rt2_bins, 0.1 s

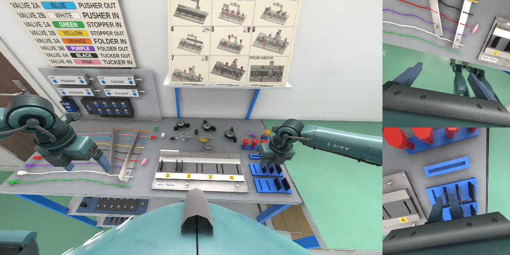R 422 -305 48, 0 0 -100, 0 -100 0, 18. L 314 326 187, 0 0 -100, 0 -100 0, 110. Base. Head 2 44. Camera 111 2 564, 72 2 -70, 3 -100 0

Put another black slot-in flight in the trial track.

0 128 128 126 128 128 128 213 128 128 128 128 128 128 0 128 128 128 128 128
